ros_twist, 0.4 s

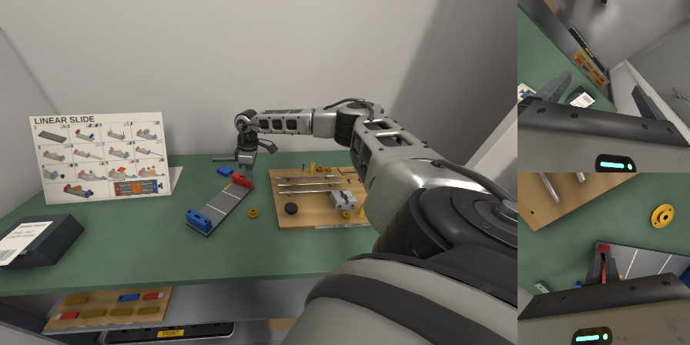R 499 -380 63, 0 0 -100, -64 77 0, 7. L 420 261 301, 0 0 -100, 0 100 0, 110. Base. Head -43 36. Camera 104 -60 451, 59 -55 -59, -68 -73 0

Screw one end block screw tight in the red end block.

right_twist: {linear: {x: 0.001, y: 0.000, z: 0.000}, angular: {x: -0.01, y: 0.00, z: 0.01}}
right_gripper: {position: 0.022}
left_twist: {linear: {x: 0.000, y: 0.000, z: 0.000}, angular: {x: 0.00, y: 0.00, z: 0.00}}
left_gripper: {position: 0.110}
cmd_vel: {linear: {x: 0.000, y: 0.000}, angular: {z: 0.000}}
head: {pan: 0.00, tilt: 0.00}
